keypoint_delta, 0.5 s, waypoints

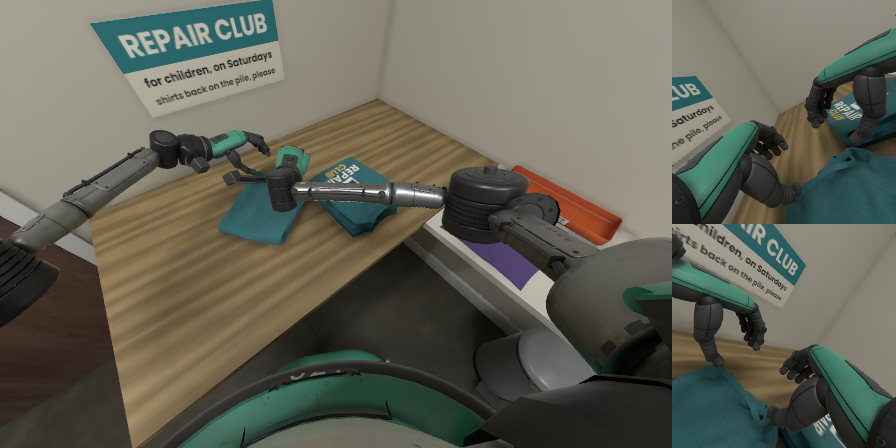R -127 420 484, -13 87 48, 9 -47 88, 49, tips 15 15 124, 21 79 126, 4 79 125, -12 80 122, -27 82 109. L -218 419 528, 41 87 27, -56 48 -68, 51, tips 15 -13 125, 21 -80 125, 4 -79 125, -13 -79 122, -28 -82 109. Base. Head -9 49. Camera 534, 1 81 59, 100 -1 0

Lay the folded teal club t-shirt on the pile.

R508505541493503435477538439t500501500i500498500m500498500r500499500l500498500 L504505522469503458457540465t500495500i500504500m500502500r500501500l500502500 B500500500
